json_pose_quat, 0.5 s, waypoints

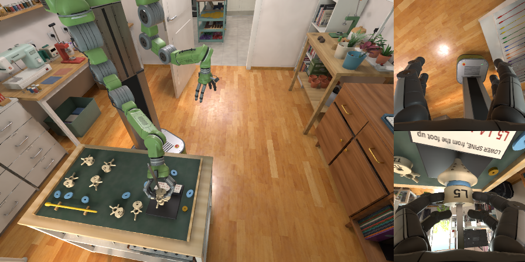R 685 -422 110, 47 -50 -73, 74 67 1, 44, tips 18 -31 131, 18 29 131, -18 23 129, -18 -23 129. L 469 195 221, 0 0 -100, 0 -100 0, 126, tips 18 74 147, 18 -74 147, -18 -74 147, -18 74 147. Base. Camera 1051 -551 877, -47 51 -72, 77 63 -6
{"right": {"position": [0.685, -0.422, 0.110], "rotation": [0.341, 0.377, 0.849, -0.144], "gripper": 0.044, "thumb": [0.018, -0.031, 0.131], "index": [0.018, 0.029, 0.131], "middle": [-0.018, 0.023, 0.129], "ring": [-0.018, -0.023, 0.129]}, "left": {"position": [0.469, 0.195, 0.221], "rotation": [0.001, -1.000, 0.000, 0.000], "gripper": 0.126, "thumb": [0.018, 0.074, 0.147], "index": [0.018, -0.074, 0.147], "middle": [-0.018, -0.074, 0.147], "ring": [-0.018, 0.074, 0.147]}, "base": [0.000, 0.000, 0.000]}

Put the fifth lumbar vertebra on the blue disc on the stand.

{"right": {"position": [0.683, -0.423, 0.109], "gripper": 0.050, "thumb": [0.018, -0.033, 0.135], "index": [0.018, 0.033, 0.132], "middle": [-0.018, 0.026, 0.129], "ring": [-0.018, -0.026, 0.129]}}
